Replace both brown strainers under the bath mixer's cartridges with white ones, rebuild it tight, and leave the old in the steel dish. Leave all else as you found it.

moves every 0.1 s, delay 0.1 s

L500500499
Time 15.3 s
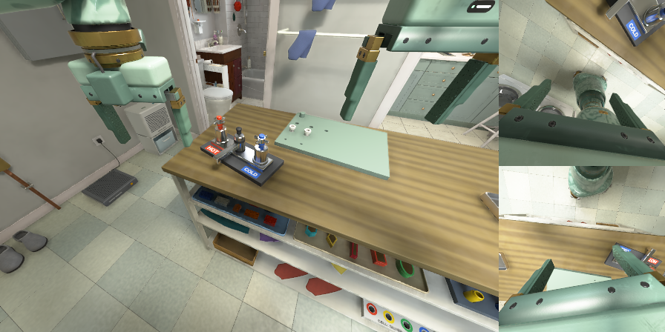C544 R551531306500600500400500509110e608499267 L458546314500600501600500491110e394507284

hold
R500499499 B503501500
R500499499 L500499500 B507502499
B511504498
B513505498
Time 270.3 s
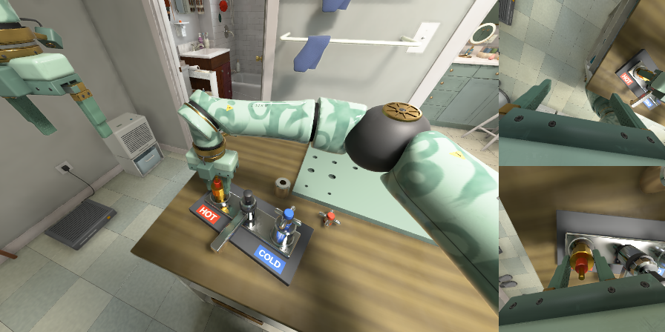C544 R479594323499600500592500461041e547535298 L416547322500600501600500491110e375514266

R499500499501555500500e498512501
R499500499501555500500
R499500499501555500500
R499500499501555500500
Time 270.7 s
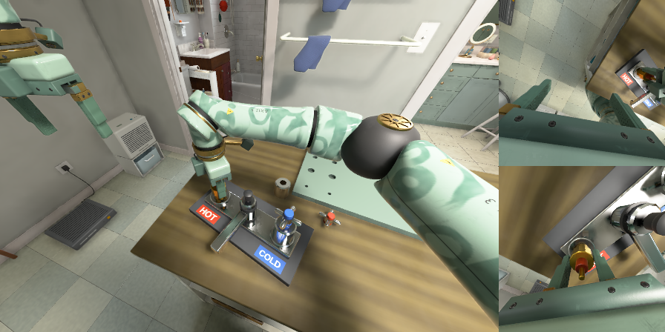C544 R479594323500600500535500406041e547539299 L416547322500600501600500491110e375514266

R498500499501551501510
R498500499501532501509
R499500499501512500500
hold
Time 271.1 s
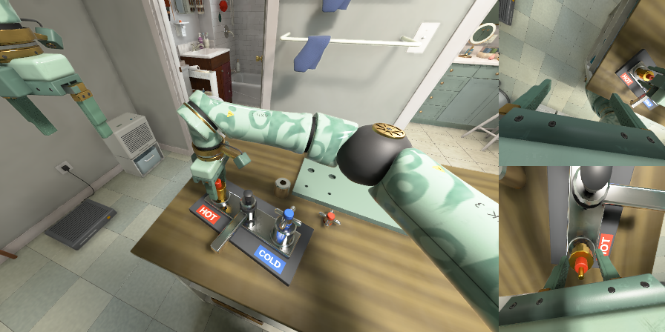C544 R479594323500600500469499405050e547543299 L416547322500600501600500491110e375514266

R501500500500496500500
R501500500500477500500
R500499500500457500500
R500499499500447500500
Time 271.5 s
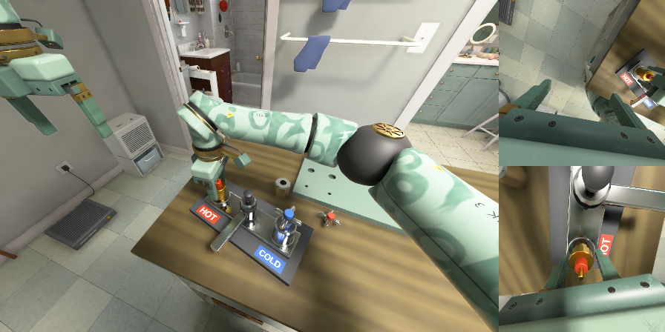C544 R479594323500600500480500402050e547542299 L416547322500600501600500491110e375514266

R500499499500445500500
R501499500499445500500
R501500500499445499500
R500500500500445500500
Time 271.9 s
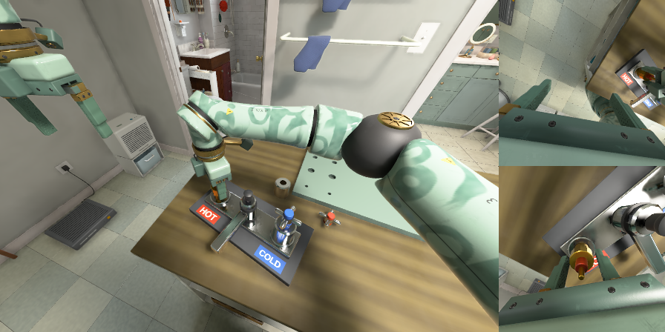C544 R479594323500600500556500417050e547538299 L416547322500600501600500491110e375514266

R500499499500445500500
R501499499500445500500
R500499499499445500500
R500499500499445500500e500495499
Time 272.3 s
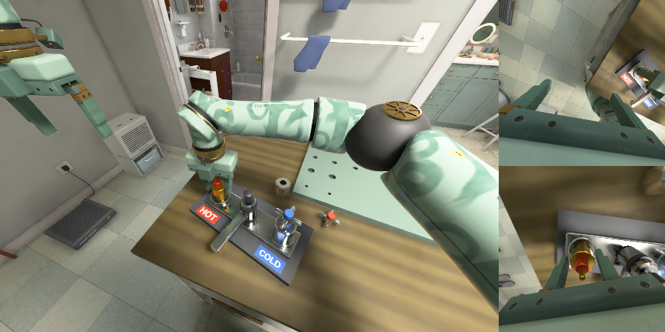C544 R479594323500600500599500483050e547534298 L416547322500600501600500491110e375514266

R500499500500445500500
R500499500500445500500
R500499500500444500500
R500500499500444500500
